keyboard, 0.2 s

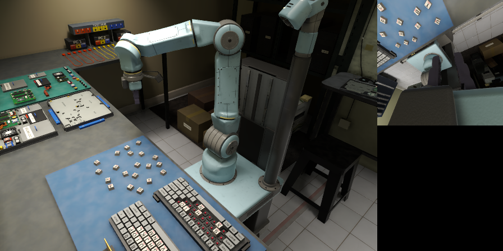R -194 446 837, 1 100 0, -33 0 94, 24. Camera 1508, 0 56 83, 100 -1 0

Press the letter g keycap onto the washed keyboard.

> d4 f22 s40 e7
